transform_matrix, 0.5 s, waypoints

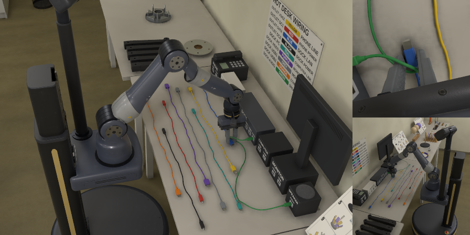R 565 -42 18, 1 -20 -98, -100 -1 -1, 20. Base. Camera -40 -1261 1280, 21 73 -65, 97 -26 2
matrix: 0.011 -1.000 0.008 0.565 -0.979 -0.012 -0.204 -0.042 0.204 -0.005 -0.979 0.018; gripper: 0.020
base: 0.000 0.000 0.000

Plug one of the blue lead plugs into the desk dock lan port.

matrix: 0.010 -1.000 0.010 0.564 -0.978 -0.011 -0.209 -0.042 0.210 -0.007 -0.978 0.018; gripper: 0.000
